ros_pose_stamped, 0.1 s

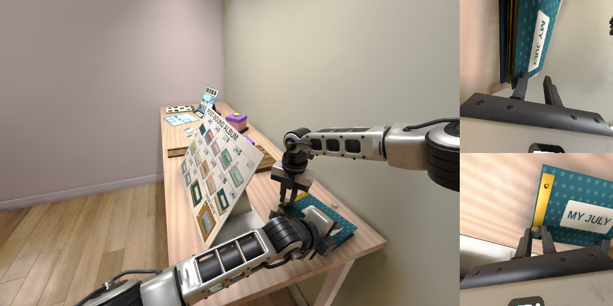R 565 -232 848, 0 -1 -100, -65 -76 0, 19. L 432 -300 857, 35 -82 -46, 18 -42 89, 30. Base. Camera 130 -8 1277, 87 -8 -49, -9 -100 0
right_pose: {position: {x: 0.5650, y: -0.2321, z: 0.8478}, orientation: {x: 0.938, y: -0.347, z: 0.002, w: 0.003}}
right_gripper: {position: 0.0191}
left_pose: {position: {x: 0.4320, y: -0.2997, z: 0.8574}, orientation: {x: 0.837, y: 0.169, z: 0.104, w: 0.510}}
left_gripper: {position: 0.0301}
base: {forward: 0.0000, left: 0.0000, turn_left: 0.000}

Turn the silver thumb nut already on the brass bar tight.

right_pose: {position: {x: 0.5650, y: -0.2322, z: 0.8468}, orientation: {x: 0.884, y: -0.468, z: 0.001, w: 0.000}}
right_gripper: {position: 0.0141}
left_pose: {position: {x: 0.4329, y: -0.2987, z: 0.8536}, orientation: {x: 0.840, y: 0.170, z: 0.104, w: 0.505}}
left_gripper: {position: 0.0304}
base: {forward: -0.0001, left: 0.0000, turn_left: 0.000}
